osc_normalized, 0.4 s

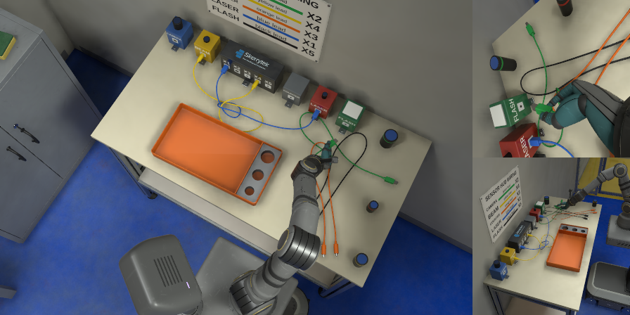R 593 16 92, 95 20 -23, -14 -41 -90, 3, tips 14 29 104, 13 50 105, 5 38 53. Base. Camera -40 -60 1619, 28 20 -94, 50 -87 -3

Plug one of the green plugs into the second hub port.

[0.026, 0.243, -0.008, 0.348, -0.072, 0.263, 1.00, 0.000, 0.000, 0.000, 0.000, 0.000, 0.000, 0.000, 0.000, 0.000, 0.000, 0.000, 0.000]
